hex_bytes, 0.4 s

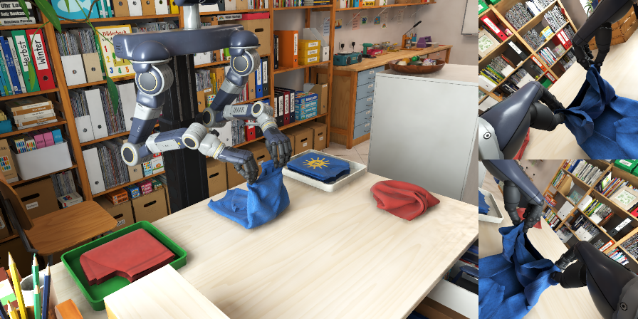R 15 533 1115, 35 93 -7, 91 -36 -19, 0, tips 17 39 125, 21 52 126, 8 50 127, -13 47 122, -28 49 110. L 111 532 1223, 11 93 -34, -28 36 89, 0, tips 15 -37 125, 21 -50 126, 5 -50 125, -13 -47 122, -28 -49 109. Base. Camera 717, -2 38 92, 100 5 0

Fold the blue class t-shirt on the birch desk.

7EC81480A800800800FF68008008008008008008008008008008008008008008008027E7807800800800FFF8008008008008008008008008008008008008008008007F4800800
